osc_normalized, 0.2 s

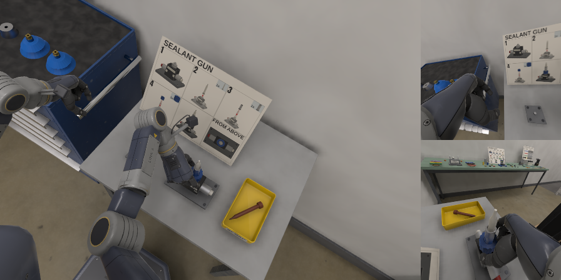R 473 -33 119, 34 -34 -88, -70 -72 1, 36, tips 15 11 124, 15 81 125, 7 44 73, -10 41 62, -22 39 58. L 434 326 240, 15 -31 -94, -91 -42 0, 21, tips 15 -22 124, 15 -73 125, 6 -43 74, -10 -40 66, -21 -39 59. Base. Camera 174 -118 959, 45 11 -88, 50 -85 15

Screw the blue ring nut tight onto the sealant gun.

[0.000, 0.000, 0.000, 0.000, 0.000, 0.000, 0.25, 0.000, 0.000, 0.000, 0.000, 0.000, 0.000, 0.000, -0.002, 0.010, 0.000, 0.000, 0.010, 0.000, 0.000, 0.000, 0.000, 0.000, 0.000, 0.000, 0.000, 0.000, 0.56, 0.000, 0.000, 0.000, 0.000, 0.000, 0.000, 0.000, 0.000, 0.000, 0.000, 0.000, 0.000, 0.000, 0.000, 0.000, 0.000, 0.000, 0.000]
